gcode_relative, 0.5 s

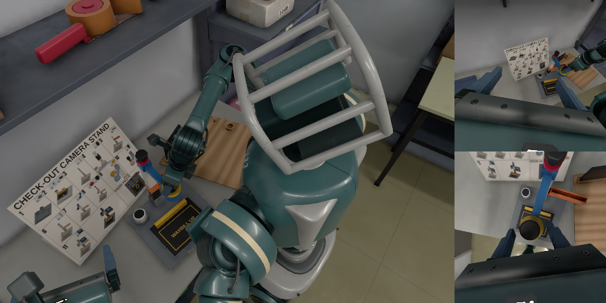R 332 126 302, 33 15 -93, 40 -92 -1, 64. L 210 432 538, 80 -34 -50, -46 -88 -14, 110. Base. Camera -97 400 1039, 39 -49 -78, -79 -62 -1

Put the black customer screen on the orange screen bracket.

T1 G91 G1 X-0.4 Y-13.6 Z34.1 A-0.7 B0.5 C-6.5 S63.7
